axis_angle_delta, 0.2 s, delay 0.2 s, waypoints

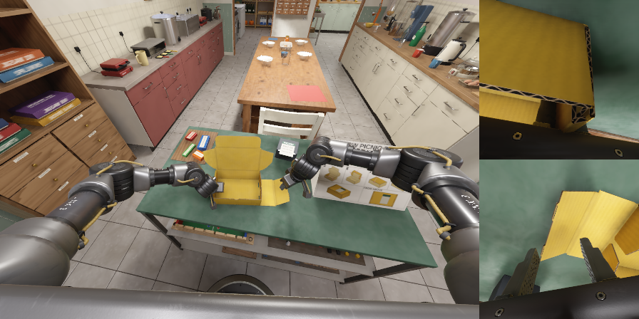R 554 -209 100, 26 7 -96, -49 87 -7, 55. L 574 144 21, 50 0 -87, 0 100 0, 9. Base. Head 2 49. Camera 123 2 755, 66 2 -75, 3 -100 0

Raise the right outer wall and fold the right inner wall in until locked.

right position: 0.8 -3.1 -1.2; rotation: 0.11 0.04 -0.99 18.8; gripper: 4.9
left position: 0.0 0.1 -1.8; rotation: -0.64 0.15 0.75 0.4; gripper: 0.8
base: 0.0 0.0 0.0
